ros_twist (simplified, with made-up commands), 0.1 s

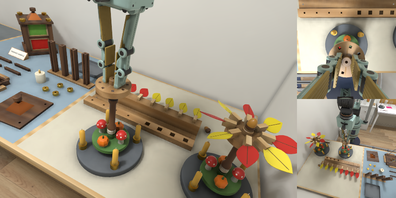R 662 -13 272, 0 0 -100, -14 -99 0, 23. Camera 303 -232 512, 77 26 -58, 42 -90 15

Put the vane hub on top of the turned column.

twist: {linear: {x: 0.008, y: 0.003, z: -0.001}, angular: {x: 0.00, y: 0.00, z: 0.00}}
gripper: {position: 0.012}
